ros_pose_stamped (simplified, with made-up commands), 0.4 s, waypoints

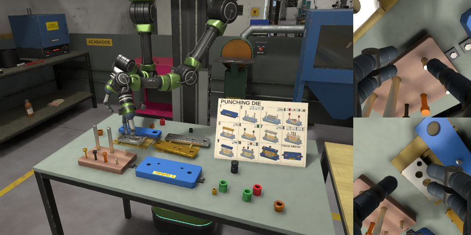R 434 -251 1051, 0 0 -100, -77 64 0, 33, tips 0 -26 146, 12 24 146, -12 24 146. L 574 -104 997, -1 0 -100, 73 68 -1, 33, tips 0 26 146, 12 -24 147, -12 -24 147. Base. Camera 1523 440 1540, -87 -29 -40, -31 95 -2
right_pose: {position: {x: 0.4343, y: -0.2507, z: 1.0509}, orientation: {x: 0.425, y: -0.905, z: -0.001, w: 0.002}}
right_gripper: {position: 0.0330}
right_thumb: {thumb_x: 0.0000, thumb_y: -0.0256, thumb_z: 0.1456}
right_index: {index_x: 0.0115, index_y: 0.0245, index_z: 0.1463}
right_middle: {middle_x: -0.0115, middle_y: 0.0245, middle_z: 0.1463}
left_pose: {position: {x: 0.5743, y: -0.1041, z: 0.9972}, orientation: {x: -0.400, y: -0.916, z: 0.001, w: 0.005}}
left_gripper: {position: 0.0329}
left_thumb: {thumb_x: 0.0000, thumb_y: 0.0257, thumb_z: 0.1455}
left_index: {index_x: 0.0115, index_y: -0.0244, index_z: 0.1465}
left_middle: {middle_x: -0.0115, middle_y: -0.0244, middle_z: 0.1465}
base: {forward: 0.0000, left: 0.0000, turn_left: 0.000}

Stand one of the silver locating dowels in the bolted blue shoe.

right_pose: {position: {x: 0.4316, y: -0.2484, z: 1.0527}, orientation: {x: 0.425, y: -0.905, z: 0.001, w: 0.002}}
right_gripper: {position: 0.0333}
right_thumb: {thumb_x: 0.0000, thumb_y: -0.0259, thumb_z: 0.1457}
right_index: {index_x: 0.0115, index_y: 0.0246, index_z: 0.1463}
right_middle: {middle_x: -0.0115, middle_y: 0.0246, middle_z: 0.1463}
left_pose: {position: {x: 0.5720, y: -0.1019, z: 0.9990}, orientation: {x: -0.400, y: -0.916, z: 0.002, w: 0.003}}
left_gripper: {position: 0.0335}
left_thumb: {thumb_x: 0.0000, thumb_y: 0.0259, thumb_z: 0.1456}
left_index: {index_x: 0.0115, index_y: -0.0247, index_z: 0.1466}
left_middle: {middle_x: -0.0115, middle_y: -0.0247, middle_z: 0.1466}
base: {forward: 0.0183, left: -0.0119, turn_left: -0.001}
